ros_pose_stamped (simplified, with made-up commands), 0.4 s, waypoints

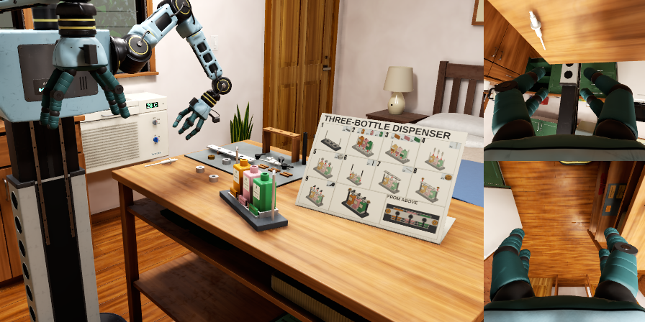R 555 -125 383, 0 0 -100, 0 100 0, 112, tips 19 -66 131, 19 66 131, -19 66 131, -19 -66 131. L -9 463 152, -28 -63 -73, 95 -30 -11, 55, tips 18 35 131, 19 -35 131, -19 -34 131, -19 35 131. Base. Camera 1317 -443 548, -70 64 -31, 67 74 1
right_pose: {position: {x: 0.5548, y: -0.1253, z: 0.3826}, orientation: {x: -0.001, y: -1.000, z: 0.000, w: 0.000}}
right_gripper: {position: 0.1117}
right_thumb: {thumb_x: 0.0186, thumb_y: -0.0659, thumb_z: 0.1312}
right_index: {index_x: 0.0186, index_y: 0.0657, index_z: 0.1312}
right_middle: {middle_x: -0.0186, middle_y: 0.0657, middle_z: 0.1312}
right_ring: {ring_x: -0.0186, ring_y: -0.0657, ring_z: 0.1312}
left_pose: {position: {x: -0.0086, y: 0.4634, z: 0.1522}, orientation: {x: 0.736, y: 0.567, z: -0.326, w: 0.174}}
left_gripper: {position: 0.0545}
left_thumb: {thumb_x: 0.0183, thumb_y: 0.0353, thumb_z: 0.1311}
left_index: {index_x: 0.0186, index_y: -0.0354, index_z: 0.1313}
left_middle: {middle_x: -0.0186, middle_y: -0.0344, middle_z: 0.1305}
left_ring: {ring_x: -0.0186, ring_y: 0.0346, ring_z: 0.1307}
base: {forward: 0.0000, left: 0.0000, turn_left: 0.000}

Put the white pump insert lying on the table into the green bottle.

right_pose: {position: {x: 0.5548, y: -0.1249, z: 0.3828}, orientation: {x: -0.001, y: -1.000, z: 0.000, w: 0.000}}
left_pose: {position: {x: -0.0815, y: 0.4892, z: 0.0933}, orientation: {x: 0.703, y: 0.546, z: -0.404, w: 0.210}}
left_gripper: {position: 0.0553}
left_thumb: {thumb_x: 0.0182, thumb_y: 0.0359, thumb_z: 0.1313}
left_index: {index_x: 0.0186, index_y: -0.0357, index_z: 0.1305}
left_middle: {middle_x: -0.0186, middle_y: -0.0346, middle_z: 0.1306}
left_ring: {ring_x: -0.0186, ring_y: 0.0342, ring_z: 0.1307}
base: {forward: 0.0003, left: -0.0002, turn_left: 0.000}
